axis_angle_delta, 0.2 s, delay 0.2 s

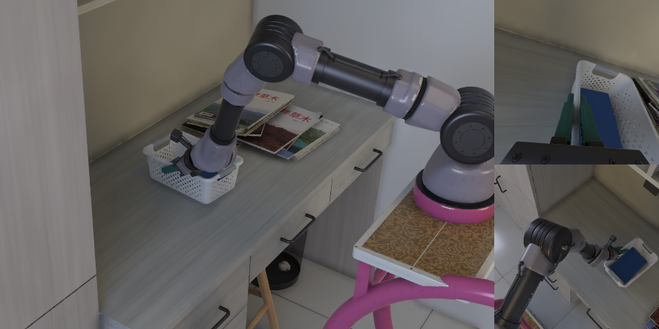R 982 -60 70, 78 -23 -58, -8 -96 27, 10. Camera -132 1379 1199, 44 -73 -52, -84 -54 5

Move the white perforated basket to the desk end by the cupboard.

position: -0.3 1.1 3.8; rotation: -0.90 -0.43 -0.07 0.3; gripper: 0.0
